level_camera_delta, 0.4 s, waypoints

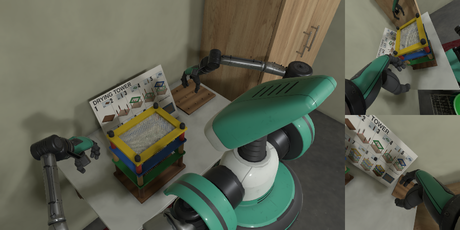R 102 873 1040, 2 100 -4, -71 4 70, 46, tips 15 16 125, 24 77 125, 6 77 125, -10 41 66, -22 39 60. L -267 806 565, 0 100 0, -40 0 -92, 48, tips 15 -15 124, 24 -78 126, 7 -78 125, -10 -40 66, -22 -39 60. Base. Camera 1139, 1 71 70, 100 -2 0

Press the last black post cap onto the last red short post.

R500500500500500500501t500499499i500500500m500500500r500500500l500499500 L475503493500500501499t500499500i500501500m500500500r500500500l501500500 B500500500
